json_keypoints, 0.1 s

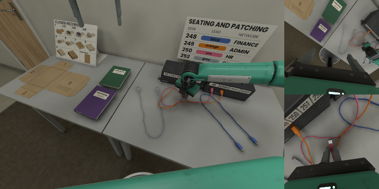R 551 -314 59, 14 -20 -97, -81 -59 0, 13. L 574 69 454, 0 0 -100, 0 -100 0, 110. Base. Camera 133 -11 582, 66 -8 -75, -12 -99 0
{"right": {"points": [533.5, -289.2, 175.6, 564.0, -304.0, 59.4, 537.5, -323.3, 59.5]}, "left": {"points": [573.8, 69.1, 573.6, 573.6, 4.3, 453.5, 573.6, 134.3, 453.7]}, "base": [0.0, 0.0, 0.000]}

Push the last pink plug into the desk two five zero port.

{"right": {"points": [563.4, -302.4, 173.7, 594.5, -311.0, 57.7, 583.4, -327.6, 57.7]}, "left": {"points": [573.9, 69.4, 573.0, 573.8, 4.5, 452.9, 573.8, 134.5, 453.1]}}
